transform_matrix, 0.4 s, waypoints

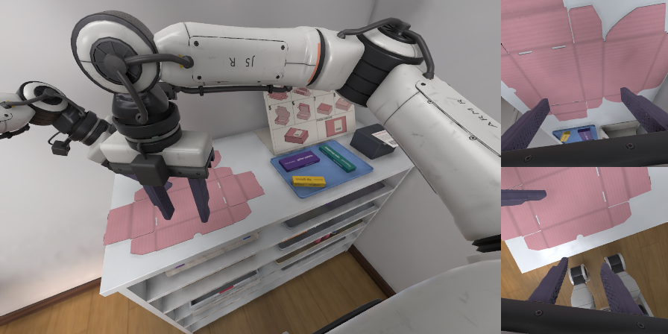R 379 4 152, 0 0 -100, -45 -90 0, 59. L 597 50 96, 2 -57 -82, 100 0 2, 128. Base. Head -22 42. Camera 147 -31 449, 69 -28 -67, -37 -93 0
right matrix: 0.895 -0.446 0.002 0.379 -0.446 -0.895 0.000 0.004 0.002 -0.001 -1.000 0.152; gripper: 0.059
left matrix: 0.008 1.000 0.017 0.597 0.819 0.003 -0.574 0.050 -0.574 0.018 -0.819 0.096; gripper: 0.128
base: 0.000 0.000 0.000
head: -0.384 0.734

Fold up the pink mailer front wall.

right matrix: 0.547 -0.837 0.003 0.388 -0.837 -0.547 -0.001 -0.032 0.003 -0.002 -1.000 0.122; gripper: 0.000
